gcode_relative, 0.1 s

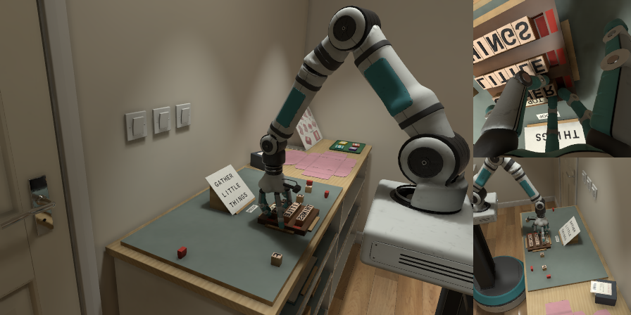R 485 -155 56, -4 -7 -100, 96 29 -6, 26, tips 0 -22 147, 105 -34 135, 11 15 146, -12 18 147, -109 -36 133. Base. Camera 131 809 566, 45 -84 -30, -88 -47 3

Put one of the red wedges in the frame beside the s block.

G91 G1 X-0.3 Y-2.1 Z7.7 A0.1 B-0.5 C-1.0 S39.4
M100 (thumb) 0.0 -2.3 -0.2
M100 (index) 3.9 -1.0 -2.9
M100 (middle) 2.5 2.6 1.0
M100 (ring) -2.2 2.1 0.0
M100 (little) -1.7 -0.1 -2.0
